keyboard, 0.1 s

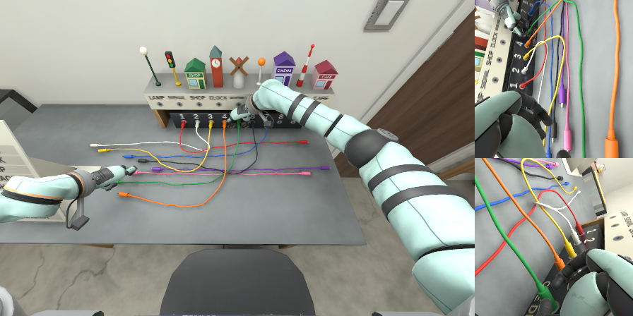R 5 457 466, 1 94 33, -100 0 1, 9, tips 17 23 90, 15 52 91, 6 38 53. L -355 449 216, -30 91 29, -68 1 -73, 22, tips 13 -15 91, 13 -64 92, 5 -37 62. Base. Head 0 46. Camera 500, 0 83 55, 100 0 0

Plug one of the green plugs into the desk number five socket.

R> d8 r7 s7 e2 z14 thumb 0 -1 1 index 0 -1 1 middle 0 1 2 L> a3 f4 s5
